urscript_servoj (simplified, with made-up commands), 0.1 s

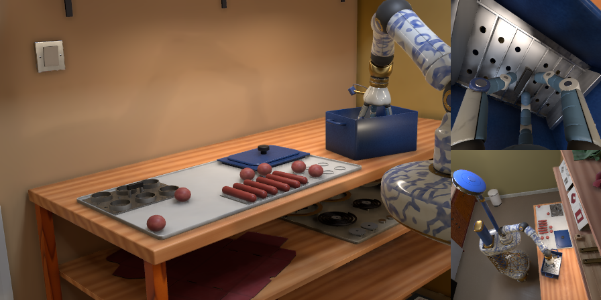R joints 18 53 -33 74 36 55 52, 548 -354 73, 13 -4 -99, -34 -94 -1, 36, tips 0 -26 146, 22 13 146, -23 13 147. Torso joints 580. Base. Camera -552 1283 505, 72 -64 -25, -67 -74 -4
servoj([0.3225, 0.9280, -0.5739, 1.2853, 0.6230, 0.9666, 0.9050])
rq_move(190)
set_thumb([0.000, -0.026, 0.146])
set_index([0.022, 0.013, 0.146])
set_middle([-0.023, 0.013, 0.147])
set_torso([0.580])
set_base([0.000, 0.000, 0.0000])

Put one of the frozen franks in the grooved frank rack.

servoj([0.3174, 0.8987, -0.5874, 1.2707, 0.6054, 1.0081, 0.9201])
set_index([0.023, 0.013, 0.146])
set_middle([-0.023, 0.013, 0.146])
set_base([0.000, 0.000, 0.0002])
